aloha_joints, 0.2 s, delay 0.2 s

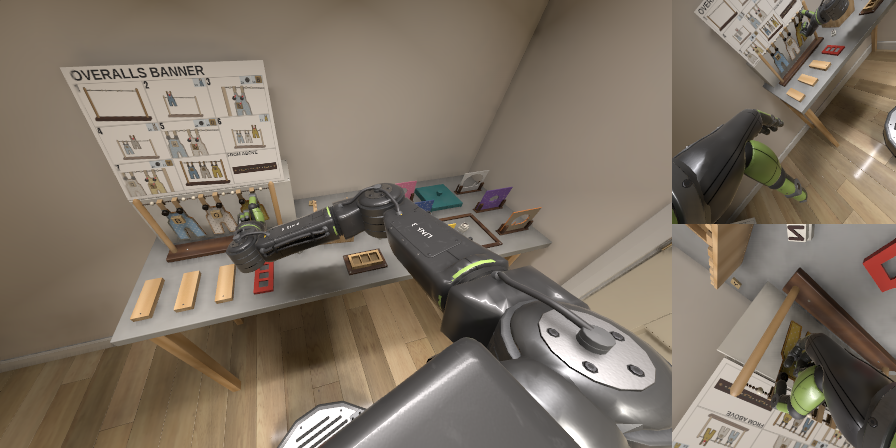R joints 77 16 -101 86 1 -82 -73, 653 -89 167, 89 -24 38, 38 -4 -92, 13, tips 18 27 106, 17 66 108, 6 45 69, -10 41 60, -22 40 55. L joints 137 107 -107 104 106 -89 -32, 328 483 239, 0 -1 -100, -81 58 -1, 96, tips 15 12 123, 21 -106 124, 4 -106 125, -13 -107 122, -28 -104 102. Torso joints 440. Base. Head -30 44. Camera 94 -38 563, 62 -36 -69, -49 -87 0
[2.387, 1.861, -1.876, 1.823, 1.851, -1.547, -0.553, 1.00, 0.015, 0.012, 0.123, 0.021, -0.106, 0.124, 0.004, -0.106, 0.125, -0.013, -0.107, 0.122, -0.028, -0.104, 0.102, 1.341, 0.284, -1.767, 1.509, 0.018, -1.437, -1.269, 0.13, 0.018, 0.027, 0.106, 0.017, 0.066, 0.108, 0.006, 0.045, 0.069, -0.010, 0.041, 0.060, -0.022, 0.040, 0.055, 0.440, 0.000, 0.000, 0.000, -0.517, 0.767]

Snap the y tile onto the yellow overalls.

[2.386, 1.863, -1.878, 1.825, 1.850, -1.545, -0.554, 1.00, 0.015, 0.012, 0.123, 0.021, -0.106, 0.124, 0.004, -0.106, 0.125, -0.013, -0.107, 0.122, -0.028, -0.104, 0.102, 1.379, 0.304, -1.709, 1.558, 0.212, -1.434, -1.347, 0.12, 0.017, 0.028, 0.106, 0.017, 0.066, 0.108, 0.006, 0.044, 0.074, -0.010, 0.041, 0.064, -0.022, 0.040, 0.058, 0.441, 0.000, 0.000, 0.000, -0.516, 0.767]
